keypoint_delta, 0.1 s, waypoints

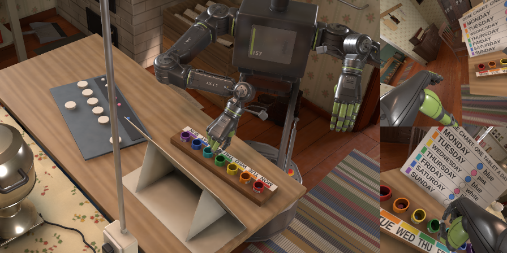R 150 1182 1191, -3 100 -2, -70 -4 -72, 1, tips 18 34 107, 19 56 108, 6 44 67, -10 42 60, -22 40 55. L 493 977 1163, 0 100 0, 26 0 96, 96, tips 15 12 123, 21 -106 124, 4 -106 125, -13 -107 122, -28 -104 102. Base. Camera 1262, 3 67 74, 100 -4 0

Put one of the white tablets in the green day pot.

R500531501502500503496499496t500503499i501496498m500500500r500500500l500500500 L500500500500500501500500501 B500500500
